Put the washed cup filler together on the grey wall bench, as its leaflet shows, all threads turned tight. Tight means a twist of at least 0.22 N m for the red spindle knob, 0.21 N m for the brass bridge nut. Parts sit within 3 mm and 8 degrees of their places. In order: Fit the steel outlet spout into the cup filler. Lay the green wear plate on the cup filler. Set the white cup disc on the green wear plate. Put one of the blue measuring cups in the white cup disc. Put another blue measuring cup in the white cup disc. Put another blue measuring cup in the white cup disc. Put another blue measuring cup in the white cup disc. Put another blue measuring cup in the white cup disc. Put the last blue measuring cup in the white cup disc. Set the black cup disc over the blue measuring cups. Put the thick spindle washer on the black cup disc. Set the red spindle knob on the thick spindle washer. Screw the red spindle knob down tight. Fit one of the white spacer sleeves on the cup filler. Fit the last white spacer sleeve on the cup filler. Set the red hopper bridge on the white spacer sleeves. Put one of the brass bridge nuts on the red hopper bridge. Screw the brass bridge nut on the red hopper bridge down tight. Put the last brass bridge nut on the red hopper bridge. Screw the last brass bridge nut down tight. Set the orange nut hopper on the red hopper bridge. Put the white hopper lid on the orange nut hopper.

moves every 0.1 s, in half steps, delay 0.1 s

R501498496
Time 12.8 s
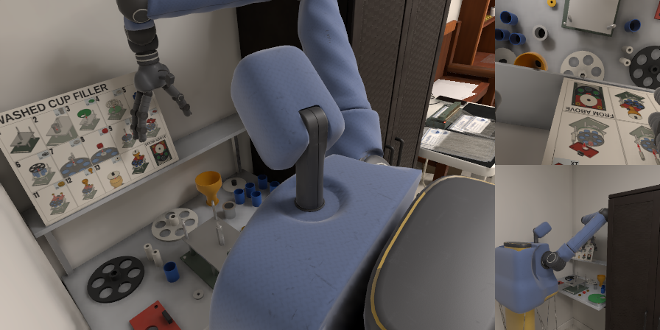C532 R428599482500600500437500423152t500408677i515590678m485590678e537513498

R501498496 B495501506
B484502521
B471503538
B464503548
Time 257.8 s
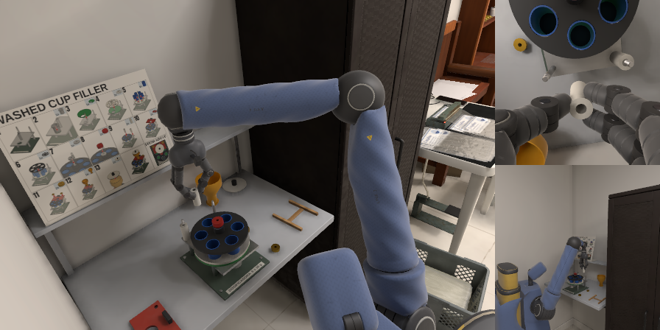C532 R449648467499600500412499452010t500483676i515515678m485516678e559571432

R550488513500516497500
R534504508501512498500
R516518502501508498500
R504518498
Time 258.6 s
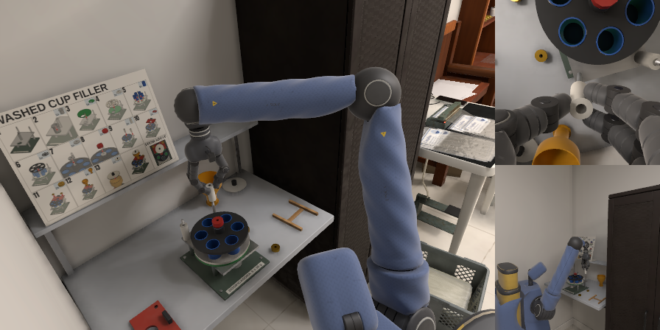C532 R457650470500600500408500461010t500483676i515515678m485516678e566572435

hold
R498500499499500502500
R498502499499500504500
R498502499
R500504497
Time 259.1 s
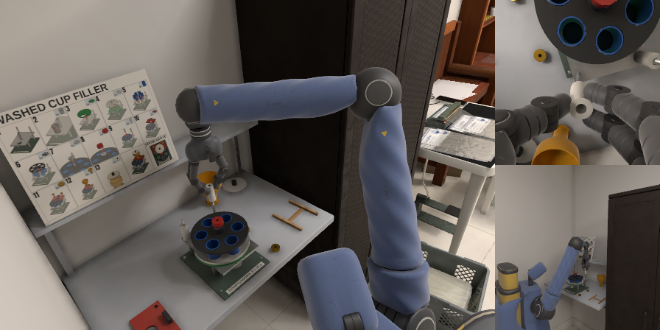C532 R457651470498600500408498461010t500483676i515515678m485516678e568573438

R498508496
R500510497
R500510497
R500508497
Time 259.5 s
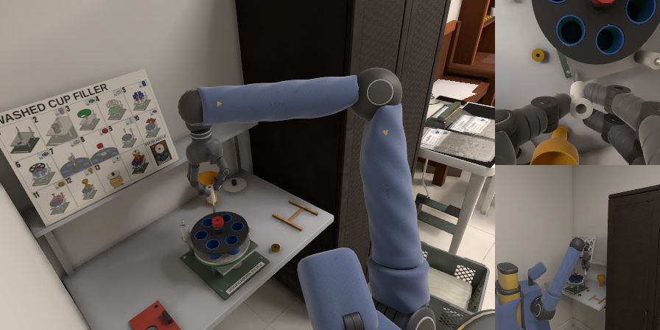C532 R457653470498600500408498461010t500483676i515515678m485516678e568574440

R500508497
R500508497
R500508497
R500508497
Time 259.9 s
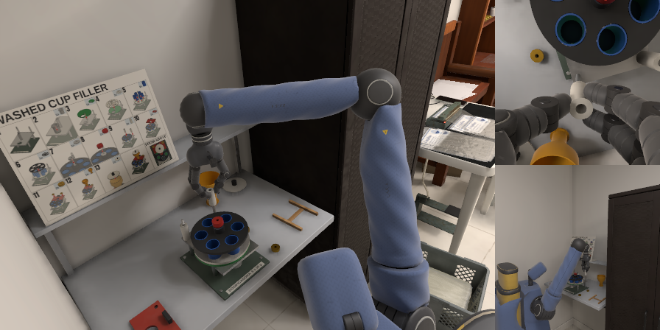C532 R457655470498600500408498461010t500483676i515515678m485516678e569575442

R501508496
R501510496
R500510497t500509497i500493498m500492497
R498508499
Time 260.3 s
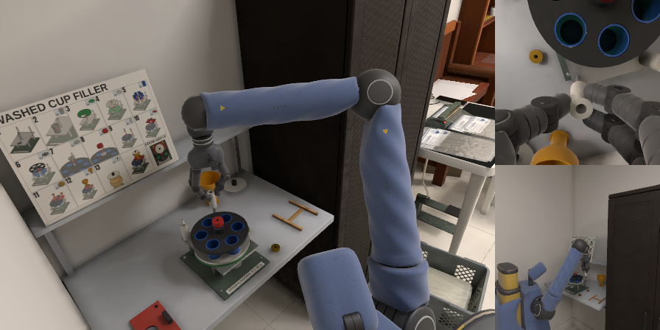C532 R457658470498600500408498461010t500483676i515515678m485516678e569576444

R500508497e501504506
R500508497e501504506
R500508497e500504510
R500508497
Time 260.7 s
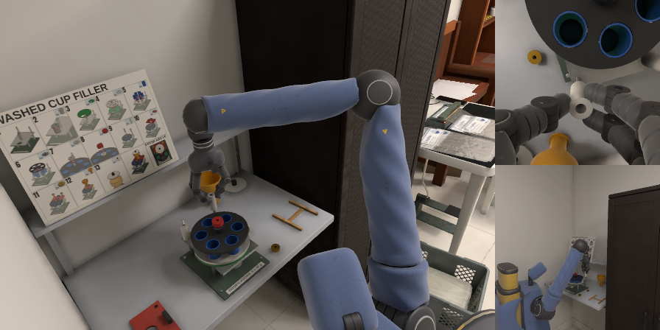C532 R457660470498600500408498461011t500483677i515515678m485516678e569577445

R500510497
R500510497t500508497i500495498m500493498
R500508497
R500506497
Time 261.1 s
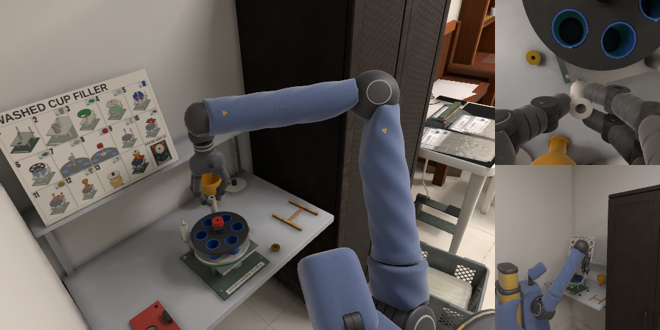C532 R457663470498600500408498461011t500483677i515515678m485516678e570578447

R500508497m500493497
R500510497
R500510497
R500508497
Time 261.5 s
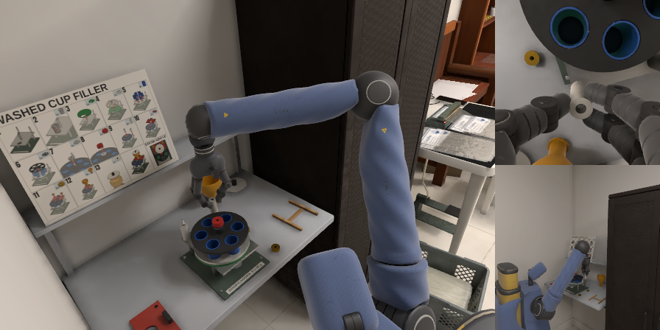C532 R457665470498600500408498461011t500483676i515515678m485516678e570579449

R500508497
R500508497
R500508497
R500508497
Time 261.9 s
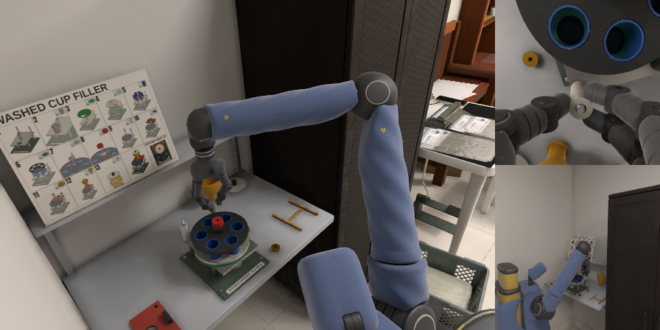C532 R457668470498600500408498461011t500483676i515515678m485516678e570580451

R500508497
R500508497
R500510497
R500510497
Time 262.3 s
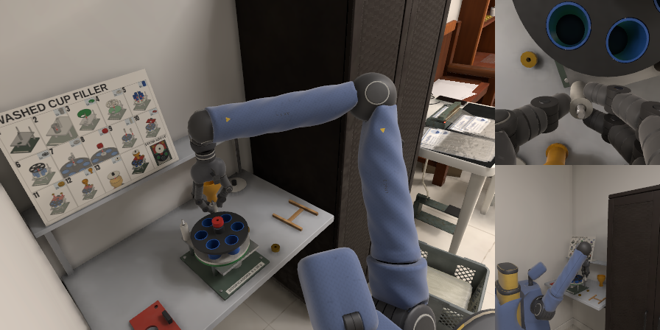C532 R457670470498600500408498461011t500483676i515515678m485516678e571581453

R500508497
R500506497
R500506497i500494498
Rt500509496m500492497e499502502
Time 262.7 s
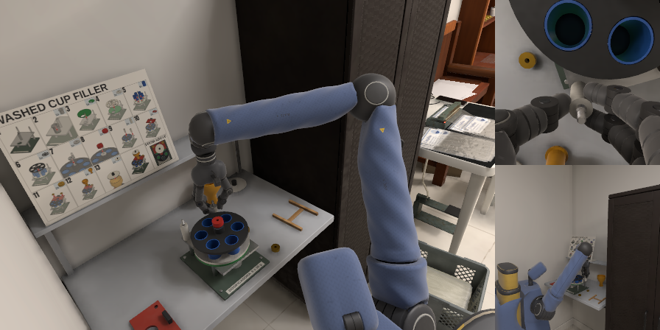C532 R457672470498600500408498461010t500483676i515515678m485516678e571582454

R500498497t500510496i500492497m500491497
Rt500511496m500490497
hold
hold
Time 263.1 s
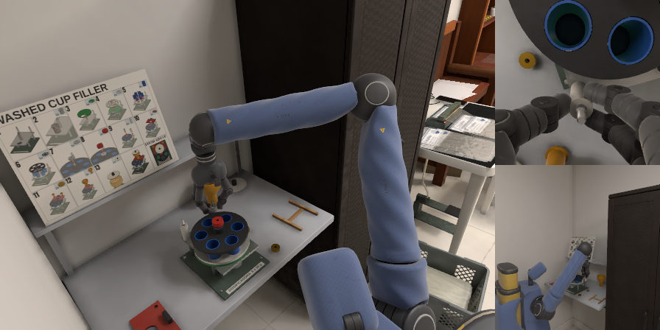C532 R457671470498600500408498461010t500483676i515515678m485516678e571581453

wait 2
Rt500508497i500494498m500493498
Rt500502499i500498499m500498499
R500498497t500499500i500501500m500501500
R500494497t500498500i500502500m500502500
R498478496t500497500i500503500m500503500
R496460489501498498500t500496500i500505500m500504500
R489452464501494498500t500494500i500507500m500506500
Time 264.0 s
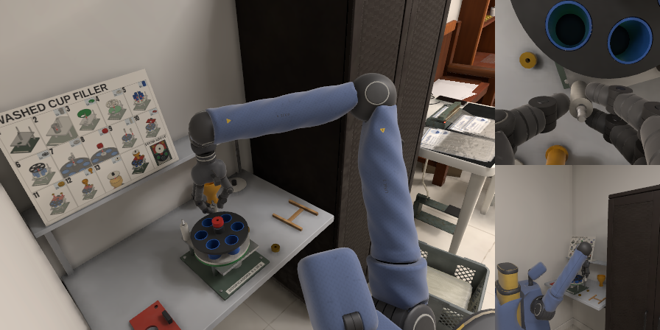C532 R457669470498600500408498461016t500480676i515518678m485519678e570580450

R481454439501490498500i500505500
R470464413502486497500m500503500
R460476396501484496500m500501500
R455488387500486497500e456486465
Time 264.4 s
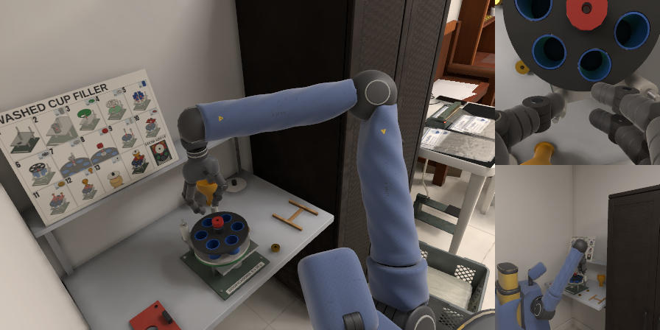C532 R452660455499600501412500453027t500475676i515524678m485524678e563575441

R452500387500486500500e456492472
R453510385500488500500e454500485
R453522385498488499500e446506495
R455534387498490499500e445512504
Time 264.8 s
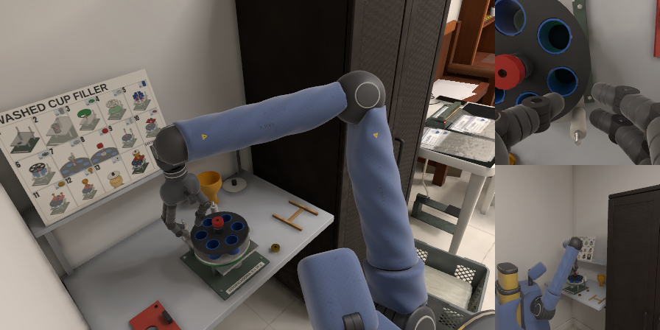C532 R441661430501600502417502444027t500475676i515524678m485524678e553574434

R458544389497490500500e444518511
R461554394497490500500e442522517
R467560401496492502500e441526519
R471564411498492503500
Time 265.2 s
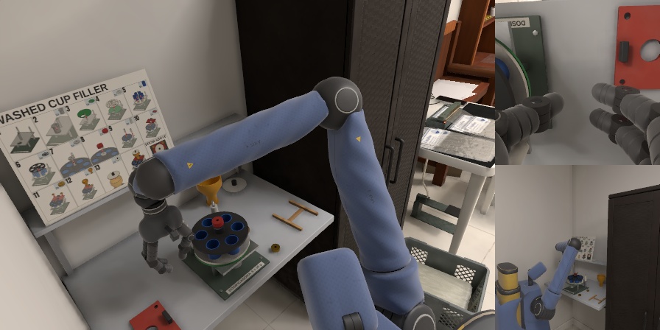C532 R433672407502600502422502438027t500475676i515524678m485524678e539577435

R475560427498492503500
R483556445496494502500
R489554462497494500500
R494546478
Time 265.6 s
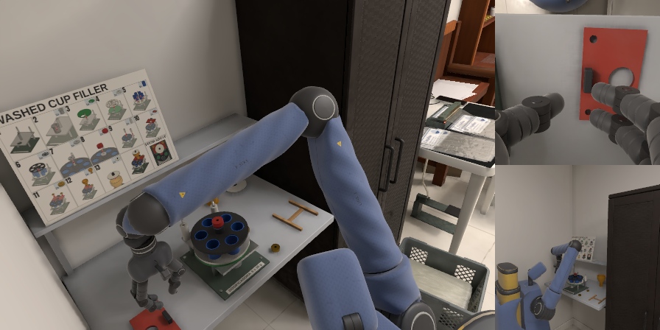C532 R428685393501600501425501434027t500475676i515524678m485524678e529582438

R497534490499498502500e487516520
R500518497e496508515
hold
hold
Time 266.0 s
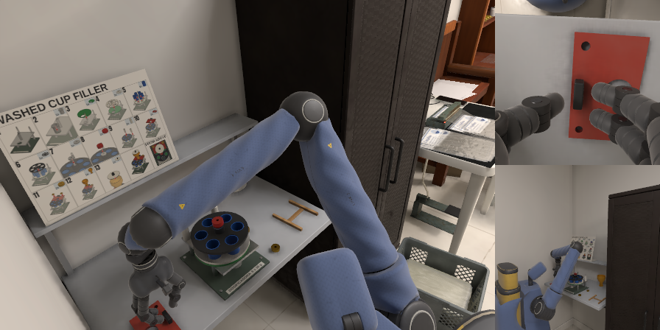C532 R427691391500600500426500433027t500475676i515524678m485524678e527584440

hold
R498514499t500501500m500498500
R497530498t500505498i500497499m500495498
R497534498t500501500i500499500m500498500
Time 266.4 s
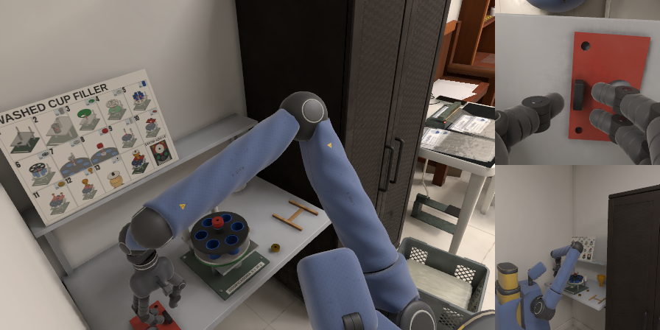C532 R427694391500600500426500433026t500475676i515524678m485523678e525586441

R500528497t500505499i500496499m500496499
R500518497t500508497i500494498m500494498
R500508497t500500501i500500501m500499500
R500502497m500502501
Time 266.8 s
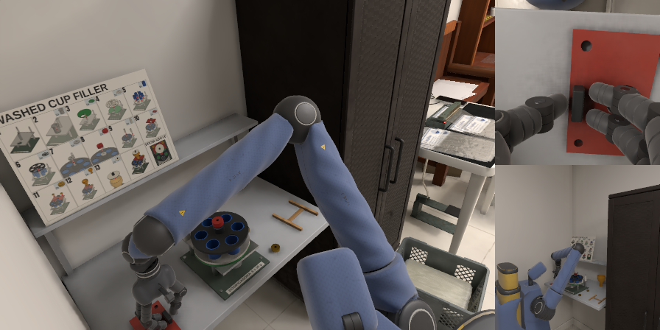C532 R427699391500600500426500433014t500482674i515519676m485518677e523588443

hold
Rm500503501
R500500497t500499500
Rt500504500i500497501m500497501
Rt500505500i500496501
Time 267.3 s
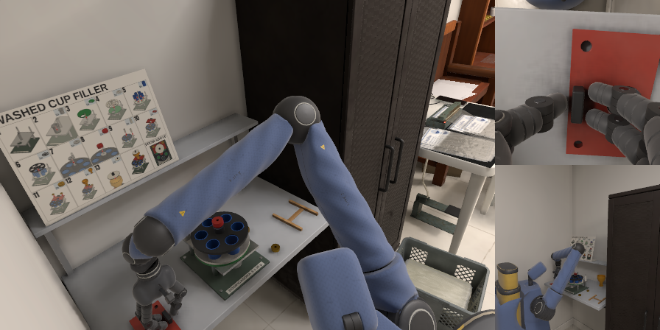C532 R427699391500600500426500433020t500478677i515520678m485520678e523588443

Rt500505500i500496500m500496500
Rt500505500i500494500m500494500
Rt500501500i500494500
Rm500495500
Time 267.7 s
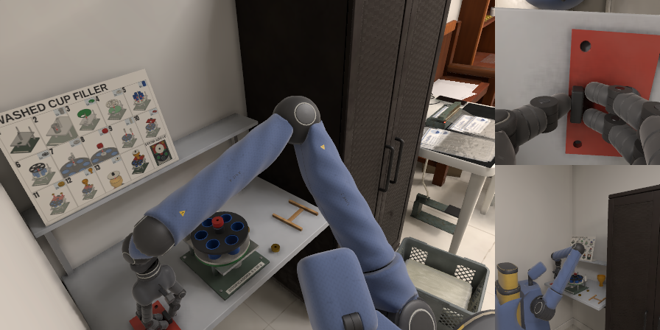C532 R427699391500600500426500433010t500483677i515515678m485515678e523588444

Rt500505499i500497499m500497499
Rt500513495i500493497m500493497
Rt500521491i500488494m500488494
Rt500521490i500486494m500486494
Rt500521490i500485493m500485493
Ri500485494m500485494
